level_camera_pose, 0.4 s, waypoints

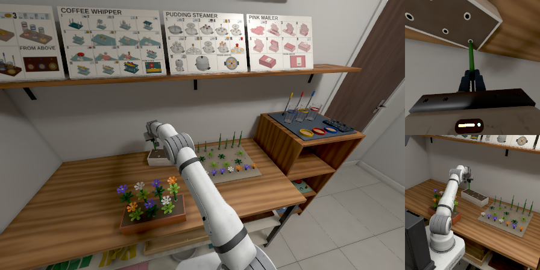R -362 584 798, -34 79 51, -84 0 -55, 10. Base. Camera 765, 0 56 83, 100 0 0
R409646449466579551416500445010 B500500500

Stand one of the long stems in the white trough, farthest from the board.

R409647449466579551416500445000
